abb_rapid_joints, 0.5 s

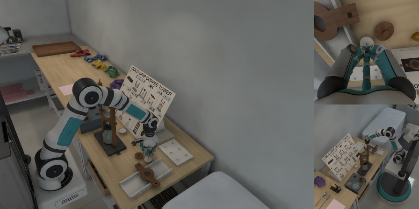R joints 1 27 108 0 45 -30, 573 -10 69, 1 0 -100, 87 49 1, 8, tips 0 -13 147, 13 -4 147, 7 9 147, -7 9 148, -12 -4 147. Torso joints 531. Base. Camera 35 -762 1012, 51 67 -54, 82 -57 6
MoveAbsJ [1.2,26.7,107.7,0.1,45.2,-30.3], vmax, fine, tool0;
g_MoveTo 8.4;
Set_thumb [0.0,-13.4,147.1];
Set_index [12.8,-4.2,146.5];
Set_middle [7.4,9.3,147.4];
Set_ring [-6.6,9.2,147.6];
Set_little [-11.6,-3.9,147.1];
Set_torso [531.4];
Set_base [0.0,0.0,0.0];

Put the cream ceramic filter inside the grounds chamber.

MoveAbsJ [1.2,22.5,106.6,0.1,50.5,-30.3], vmax, fine, tool0;
g_MoveTo 0.0;
Set_thumb [0.0,-3.8,142.1];
Set_index [1.7,-0.5,139.9];
Set_middle [-0.9,-1.1,140.2];
Set_ring [1.2,-2.0,140.3];
Set_little [0.4,0.3,140.0];
Set_base [-0.1,0.2,0.0];
